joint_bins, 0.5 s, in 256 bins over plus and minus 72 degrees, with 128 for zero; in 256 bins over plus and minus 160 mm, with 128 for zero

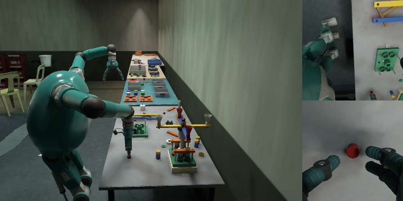R joints 72 88 -77 128 81 -69 -26, 353 -307 849, 1 0 -100, 8 100 0, 34, tips 0 -26 145, 12 25 146, -12 25 146. L joints 113 112 -74 120 -53 96 23, 316 347 1133, 1 -20 -98, 97 -25 6, 126, tips 0 75 145, 12 -74 147, -12 -74 147. Torso joints 463. Base. Camera 223 -1492 1506, 20 94 -29, 98 -21 1

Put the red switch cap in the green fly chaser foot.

123 124 126 124 123 132 128 42 128 133 128 128 123 128 128 123 128 128 128 128 128 128 128 128 255 128 128 128 128 128 128 128 128 128 128 128 128 128
